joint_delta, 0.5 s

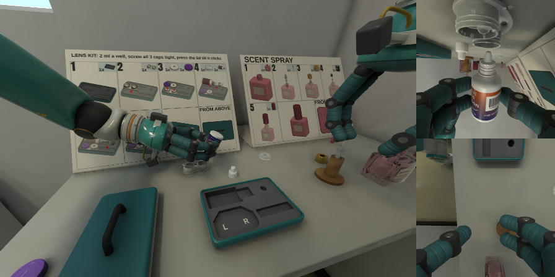R joints 102 100 -87 142 96 -75 60, 313 -289 131, -1 0 -100, 100 6 -1, 32, tips 0 -25 145, 12 24 147, -12 24 147. L joints 108 35 -127 83 -127 -46 121, 467 -95 66, -13 -95 -27, 99 -14 0, 26, tips 0 22 145, 12 -21 146, -12 -21 146. Torso joints 445. Base. Head -14 26. Camera 194 -23 216, 87 -22 -44, -25 -97 0

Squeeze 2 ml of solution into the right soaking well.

R500500500500500500500501t500499500i500500500m500500500 L500500500500500500500485t500489496i500510497m500509497 E500499
